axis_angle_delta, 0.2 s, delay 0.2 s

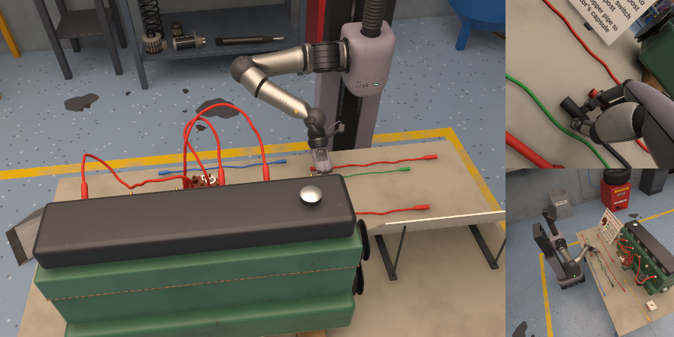R 428 -204 14, -1 10 -100, 100 1 0, 0, tips 18 34 104, 18 57 107, 4 29 64, -10 66 102. Base. Camera 1394 -485 1102, -69 3 -72, 9 100 -4

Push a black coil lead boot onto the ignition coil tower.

position: 0.1 -0.1 1.0; rotation: 1.00 0.01 0.00 18.9; gripper: 0.0; thumb: 0.1 0.8 -0.3; index: 0.0 -0.8 -0.1; middle: 0.0 0.0 0.0; ring: 0.0 0.0 0.0
